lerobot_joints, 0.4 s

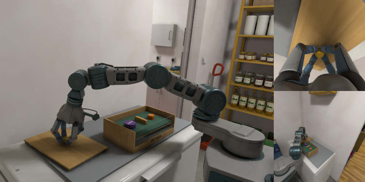R joints 15 -57 61 42 12 64 -41, 690 315 48, 23 8 -97, 32 94 15, 23, tips 0 -20 157, 21 0 157, 0 22 157, -21 0 157. Torso joints 573. Base. Camera 76 836 465, 48 -84 -25, -86 -50 6
{"j1.pos": 15.4, "j2.pos": -56.7, "j3.pos": 60.8, "j4.pos": 42.3, "j5.pos": 12.1, "j6.pos": 63.6, "j7.pos": -40.6, "grip.pos": 14, "thumb_x.pos": 0.0, "thumb_y.pos": -19.7, "thumb_z.pos": 156.7, "index_x.pos": 20.7, "index_y.pos": 0.0, "index_z.pos": 156.7, "middle_x.pos": 0.0, "middle_y.pos": 22.0, "middle_z.pos": 156.9, "ring_x.pos": -21.4, "ring_y.pos": 0.0, "ring_z.pos": 156.7, "t1.pos": 573.0, "forward.pos": 0.0, "left.pos": 0.0, "turn_left.pos": 0.0}

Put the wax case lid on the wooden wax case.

{"j1.pos": 10.7, "j2.pos": -51.7, "j3.pos": 55.9, "j4.pos": 41.1, "j5.pos": 15.3, "j6.pos": 69.3, "j7.pos": -44.3, "grip.pos": 5, "thumb_x.pos": 0.0, "thumb_y.pos": 1.7, "thumb_z.pos": 144.9, "index_x.pos": -11.4, "index_y.pos": 0.0, "index_z.pos": 135.4, "middle_x.pos": 0.0, "middle_y.pos": -12.3, "middle_z.pos": 135.1, "ring_x.pos": 10.8, "ring_y.pos": 0.0, "ring_z.pos": 136.1, "t1.pos": 573.1, "forward.pos": 0.1, "left.pos": 0.0, "turn_left.pos": 0.0}
